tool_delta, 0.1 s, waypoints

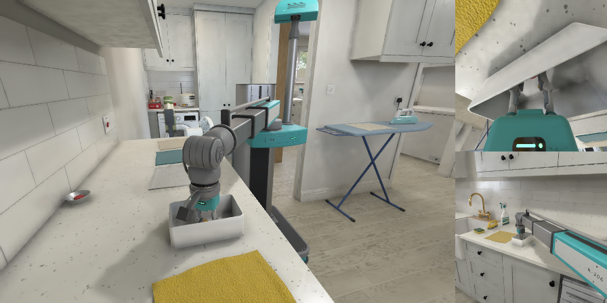R -53 332 415, 0 100 0, -96 0 27, 21. Camera 1260, 0 31 95, 100 1 0

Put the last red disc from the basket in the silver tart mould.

R500500452500500500497
